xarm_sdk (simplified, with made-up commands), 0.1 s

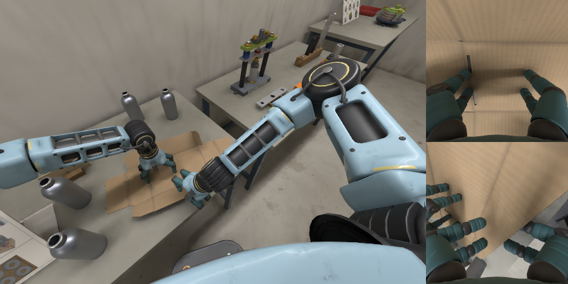R 345 10 26, 26 40 -88, -74 -50 -45, 32, tips 19 -22 109, 19 26 112, -19 18 106, -19 -23 109. L 455 95 16, 0 0 -100, 15 -99 0, 88, tips 19 52 131, 19 -52 131, -19 -51 131, -19 51 131. Base. Camera 121 -20 573, 59 -18 -79, -28 -96 0
right.set_servo_cartesian([345.0, 9.9, 25.6, -152.8, 9.7, -50.8])
right.set_gripper_position(246)
right.move_thumb(18.5, -22.2, 109.1)
right.move_index(18.6, 26.3, 111.6)
right.move_middle(-18.6, 17.7, 105.9)
right.move_ring(-18.6, -22.5, 109.3)
left.set_servo_cartesian([455.3, 94.5, 16.0, 179.9, 0.3, 8.4])
left.set_gripper_position(668)
left.move_thumb(18.6, 51.9, 130.9)
left.move_index(18.6, -52.1, 130.8)
left.move_middle(-18.6, -51.5, 131.0)
left.move_ring(-18.6, 50.7, 131.1)
base.move(0.0, 0.0, 0.0)

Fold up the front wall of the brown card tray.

right.set_servo_cartesian([362.4, -6.7, 38.3, -154.3, 8.4, -51.5])
right.set_gripper_position(136)
right.move_thumb(18.5, -21.4, 108.9)
right.move_index(18.6, 21.6, 108.2)
right.move_middle(-18.6, 21.7, 108.9)
right.move_ring(-18.6, -22.3, 109.2)
left.set_servo_cartesian([454.1, 95.6, 0.7, 181.1, 0.2, 8.2])
left.set_gripper_position(673)
left.move_thumb(18.6, 52.2, 131.1)
left.move_index(18.6, -52.4, 131.7)
left.move_middle(-18.6, -45.0, 132.6)
left.move_ring(-18.6, 50.7, 132.1)
base.move(0.2, 0.0, 0.0)
